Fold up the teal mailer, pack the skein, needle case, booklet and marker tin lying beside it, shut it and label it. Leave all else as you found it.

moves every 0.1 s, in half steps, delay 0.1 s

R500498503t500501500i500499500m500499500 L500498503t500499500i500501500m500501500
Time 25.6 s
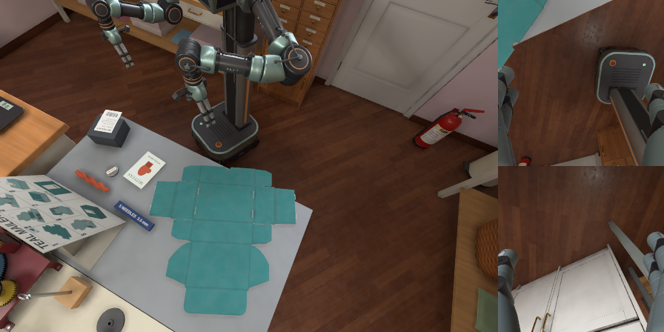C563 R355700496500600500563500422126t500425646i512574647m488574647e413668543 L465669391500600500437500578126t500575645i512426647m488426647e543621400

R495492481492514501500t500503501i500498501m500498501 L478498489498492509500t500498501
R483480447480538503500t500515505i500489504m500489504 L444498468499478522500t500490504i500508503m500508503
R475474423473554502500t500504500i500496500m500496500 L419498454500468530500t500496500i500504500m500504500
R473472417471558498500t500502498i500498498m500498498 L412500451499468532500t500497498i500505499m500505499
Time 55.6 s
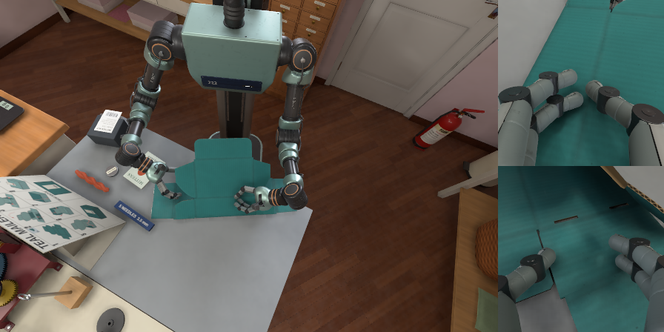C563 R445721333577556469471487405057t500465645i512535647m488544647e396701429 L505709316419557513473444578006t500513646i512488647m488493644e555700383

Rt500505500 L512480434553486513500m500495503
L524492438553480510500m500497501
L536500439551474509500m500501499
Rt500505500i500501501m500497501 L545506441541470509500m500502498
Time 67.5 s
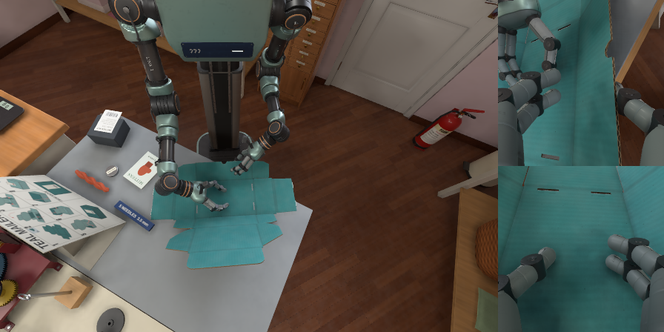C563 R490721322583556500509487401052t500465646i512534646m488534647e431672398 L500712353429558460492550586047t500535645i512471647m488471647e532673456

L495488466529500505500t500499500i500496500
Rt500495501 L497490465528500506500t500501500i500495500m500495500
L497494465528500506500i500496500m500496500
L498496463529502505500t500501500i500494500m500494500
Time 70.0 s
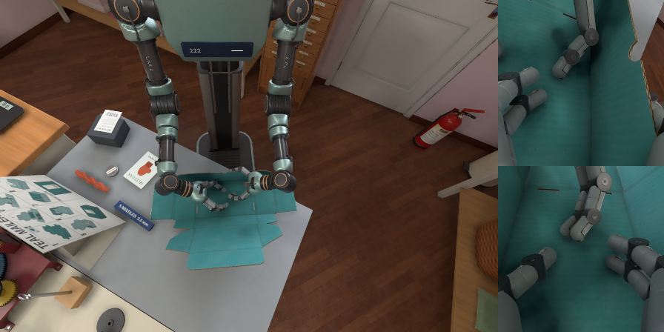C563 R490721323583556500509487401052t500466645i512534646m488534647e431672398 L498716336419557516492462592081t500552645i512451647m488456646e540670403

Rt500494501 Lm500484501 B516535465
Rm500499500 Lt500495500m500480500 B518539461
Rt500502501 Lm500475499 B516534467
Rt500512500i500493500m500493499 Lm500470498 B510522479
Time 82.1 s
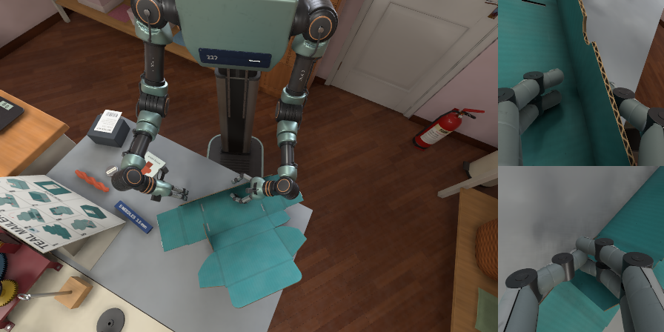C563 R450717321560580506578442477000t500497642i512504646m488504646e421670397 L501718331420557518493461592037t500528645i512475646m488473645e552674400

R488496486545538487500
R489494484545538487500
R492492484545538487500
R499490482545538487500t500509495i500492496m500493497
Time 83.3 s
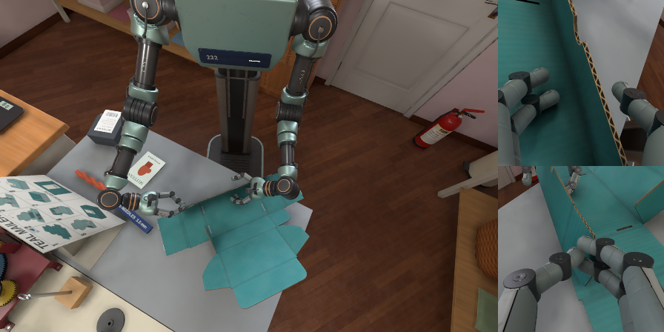C563 R451709309589545506506501400000t500494643i512505646m488502645e417660380 L501718331420557518493462592065t500545646i512457647m488469644e552674400

R522482481537530488500 Lt500506499i500494499m500476502
R514492491518516493500 Lm500472502
R508498496i500499500 Li500493500m500469502
Lm500466501
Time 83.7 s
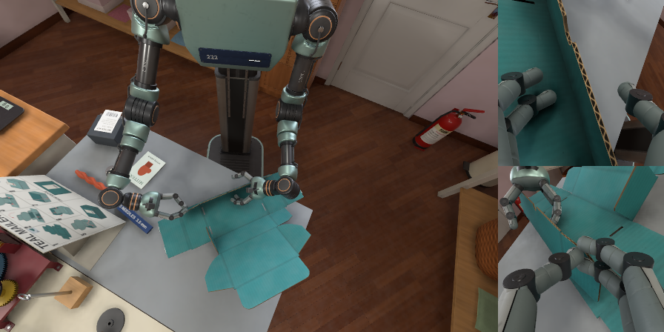C563 R455705305592538497486527405000t500494643i512505646m488502645e417661381 L501717332420557518493462592072t500549645i512453646m488467644e552674400

Lm500464499
R501500498500500500500 L501500498500500500500m500461498
Lm500458497
Lm500463495
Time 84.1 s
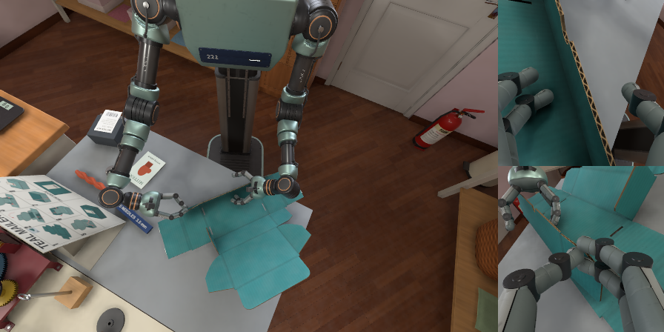C563 R454705305593538497486527405000t500494643i512504646m488503645e417661381 L501716332420557517493463593080t500551645i512450647m488458646e552674400

L499514504
R502500501m500501500
Rt500503499i500497499m500498499 Lm500475495
R504498498504504498500t500513493i500489494m500489495 L500528510508500499500m500476495
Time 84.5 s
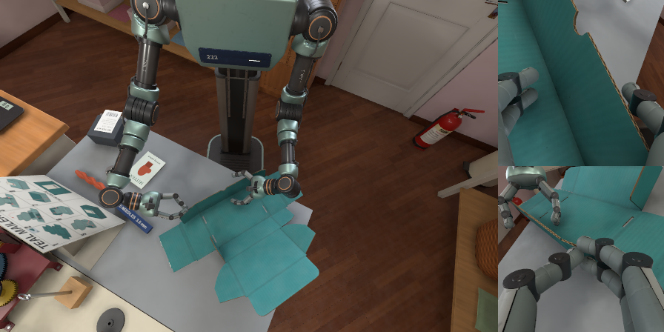C563 R454705305593538497486527405000t500494643i512504646m488506646e417661382 L501715331419557516493464593086t500551645i512450647m488446647e552674400

R508496493511508496500t500521487i500483490m500483491 L498544519514500498500m500477495
R512494491514510495500t500514492i500488494m500489495 L499550524517502498500m500478495
R511494488516512495500t500506497i500495498m500495498
R509498492511510496500t500499500i500500501m500501500 Lm500480497
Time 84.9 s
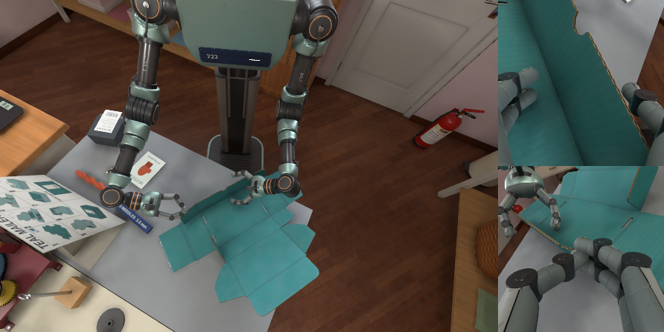C563 R456704305593536495482533407000t500498641i512501645m488502644e417661382 L501716332419556516494465593086t500551645i512450647m488446645e552674401

Rt500496502i500502501m500503502 Lm500482498
R502500497t500497501m500503501 Lm500482499
Lm500483499
Lm500484500
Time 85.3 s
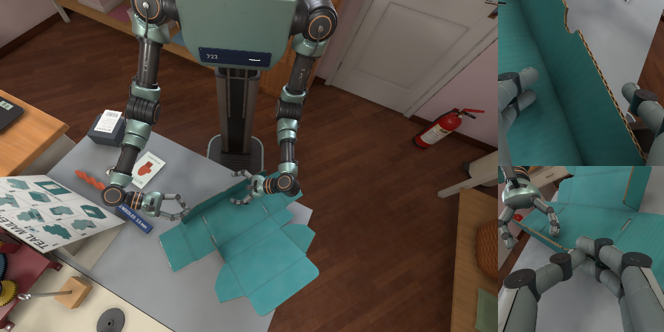C563 R457704304594535492479538410000t500495643i512504646m488504645e418662383 L501716332419557515494466594086t500551645i512450647m488446645e552674401

R502490497499496502500t500498501i500502500m500503501 Lm500484500
R504474498496492505500t500495501i500504500m500505501 Lm500485501
R513474500487480510500t500489502i500508501m500509502 Lm500485501
R519488505478468516500t500493502i500505501m500506502 Lm500486501
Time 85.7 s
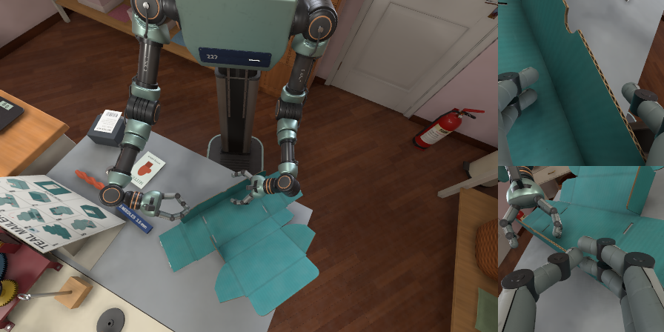C563 R457700304593537495482535408000t500492643i512506646m488507646e417662383 L501716332419557515494467594086t500551645i512450647m488447646e552674401

R524498505474460521500t500493501i500507500m500507500
R524500508473458522500t500497501i500504500m500504500 Lm500487500
R526500509474458521500t500496500i500505500m500505500
R526498509471458521500m500503500 L500546523524502498500m500488501
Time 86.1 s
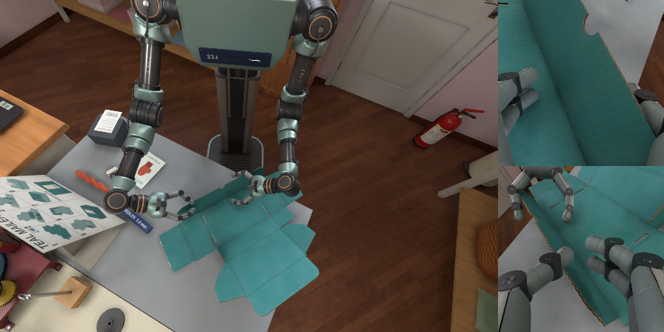C563 R462700307585551513505515401013t500484645i512513647m488514647e422660377 L501716332419557514493467594086t500551645i512450647m488447646e552674402

R525498507471458521500t500497500i500504500m500503500 Lt500500501
R525500507473458522500 Lm500489501
R527500508473458522500t500498500i500503500m500503500
R526500509474458521500m500502500 Lt500499500m500490501
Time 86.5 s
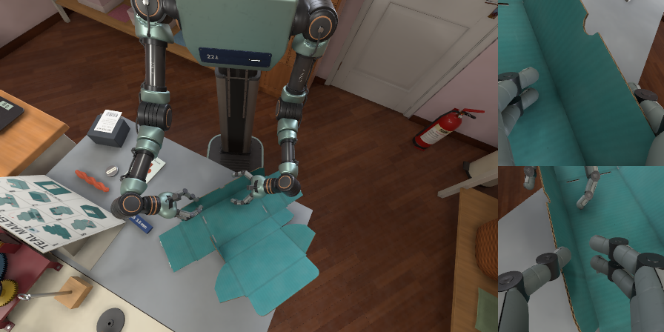C563 R467700309570567525534499406019t500481645i512517647m488517647e430659373 L501716332419557514493467594086t500552646i512450647m488447647e552674402

R523514510481470515500
R517534508488484509500t500501501i500498500m500498500 Lt500498500
R511548506t500504501i500495500m500494500 Lm500491501
R503546502t500504501i500495500
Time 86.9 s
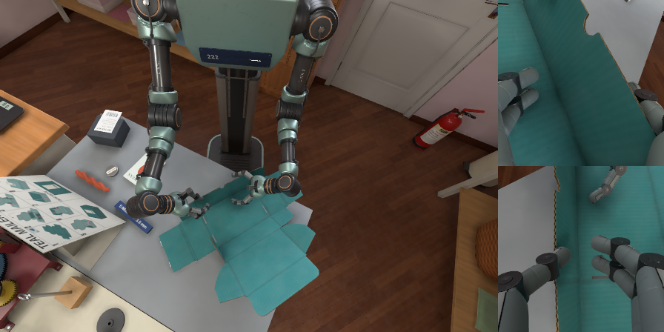C563 R471704311558577528552491415018t500482645i512517647m488518647e438659374 L501716332419557514493467594086t500552646i512450647m488447647e552674402

R499536502502500501500t500503501i500495500m500494500 Lm500492501
R497526500t500502501i500494500m500494500 Lm500494501
Rt500502501i500495500m500494500 Lt500496500m500496502
Rt500502502i500494500m500494500 Lm500497502
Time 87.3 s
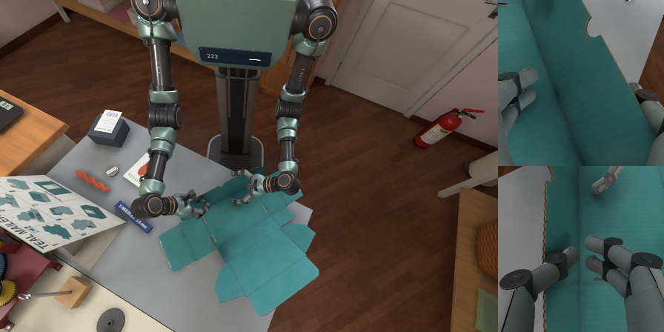C563 R472709311557577528553492415003t500491644i512511647m488511647e439659373 L501716332419557513492468594089t500553645i512450647m488445646e552674403

Rt500502501i500494499m500494499 Lt500495500m500498502
Rt500499500i500498499m500498499 Lm500498502
Rt500506497i500493497m500493497 Lt500495500m500499502
Rt500514493i500488494m500487494 Lt500495500m500500502
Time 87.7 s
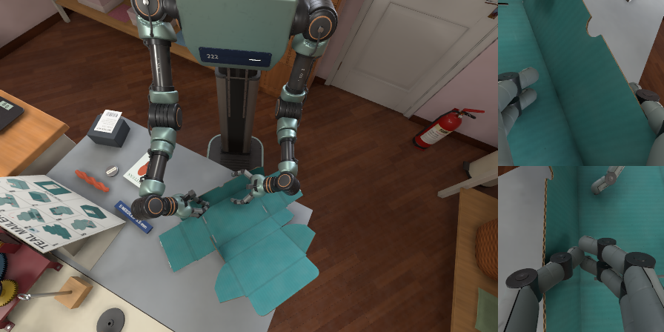C563 R472709311557577528553492415000t500495644i512506646m488506646e439659373 L501716332419557513492467594088t500552645i512450647m488446646e552675403

Rt500519489i500483492m500482491 Lm500501502
Rt500512494i500489495m500488495
Rt500505498i500494498m500494498 Lt500495501m500502503
Rt500498501i500500501m500499500
Rt500497501m500499500 Lm500503503
Lm500504503
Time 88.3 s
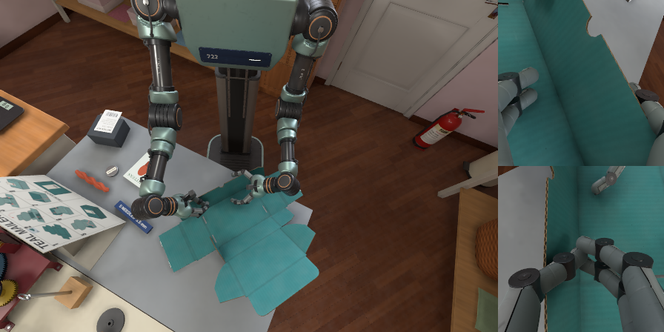C563 R472709311557577528553492415000t500497644i512504646m488504646e439659373 L501716332419557513492467594087t500552645i512450647m488446646e552674402

hold
Rt500499500i500499499 L500538520m500505503
L500526520t500494501m500506503
L500514520t500494501m500507502
Rm500499499 L499506522m500509502
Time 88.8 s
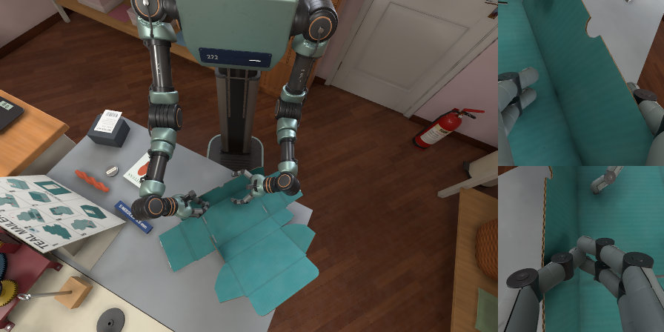C563 R472709311557577528553492415000t500496644i512504646m488504647e439659373 L501715332420558515492465594086t500550646i512450647m488444647e551675403

R498506506500504497500 L500504520m500510501
R499502514500508497500 L504504515m500508501
R500500523498510499500 L508502509509504502500t500499500m500504500
R502498527500512500500i500499500 L514502505t500500499
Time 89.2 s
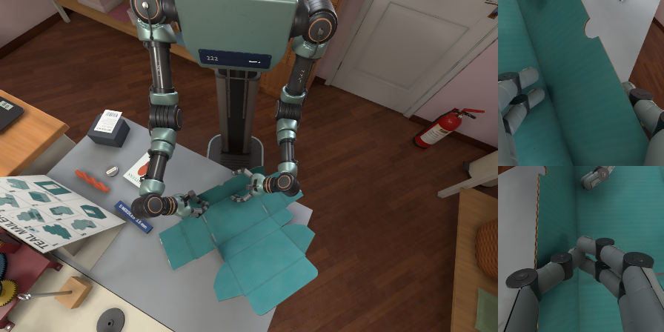C563 R471710312559577527550492414000t500496644i512504646m488504646e439661376 L501715335420557520493459591078t500547646i512450647m488454648e551675403

R506500532500514500500 L516500505503504500500t500501499m500499499
R509500534500516500500 L519500505t500502499m500496499
R511500536500518497500 L522500501502504501500t500503500m500495499
R513498535500520497500 L523500500502504501500m500495499
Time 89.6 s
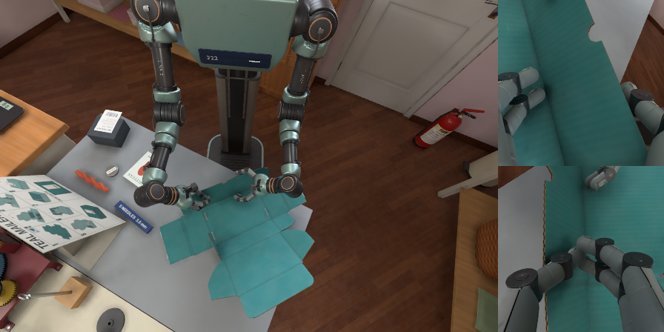C563 R473710318561577520540492409000t500496644i512504646m488504646e439667385 L505715335420556522496458590079t500548645i512450647m488454647e554675402

R512500537500520500500 L521500499500504500500t500502500
R513500535500520500500 L518498496500504500500m500496499
R512502534500520500500i500498499 L515498494500504500500t500501500m500496499
R509500532500520500500 L509498492500504500500
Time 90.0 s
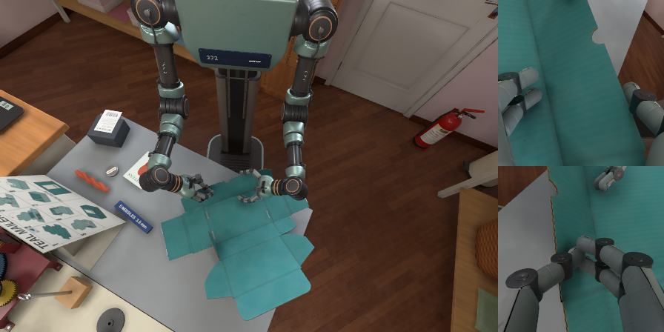C563 R476710325563577510526491404000t500496644i512504646m488504646e440672397 L509715334421556525499457590084t500551645i512450647m488450647e557674399

R504500531500520500500 L503498490
R498500529501520498500 L496498489500504500500m500499500
R492502527501520498500 L488498489m500501500
R487500523500518500500 L483498489498504499500
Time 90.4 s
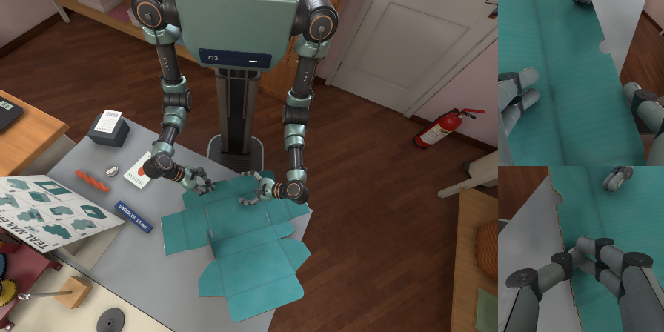C563 R476710331564576501511492401000t500496644i512504646m488504646e441675408 L509715332421555527501457590086t500552645i512450647m488448646e558673396

R486500522500516500500 L480498493
R487500520500514500500t500503499i500497499m500496499 L479498494500502500500m500501501
R487500518500512500500 L481498495500502500500
R488500516500510500500 L482498497500502500500
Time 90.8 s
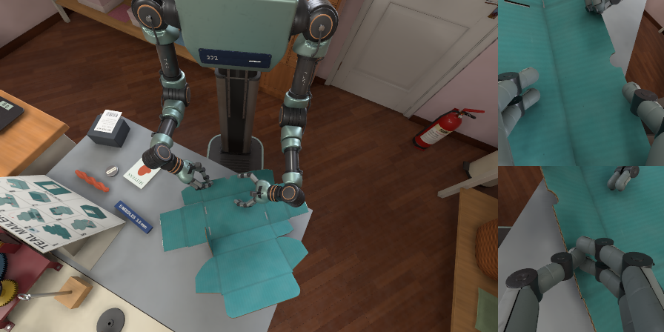C563 R473710335564577493500492400000t500496644i512504646m488504646e439676417 L505715330422556529503457590085t500551645i512450647m488449646e554672392

R492500511
Rm500496498 L497500500
hold
hold
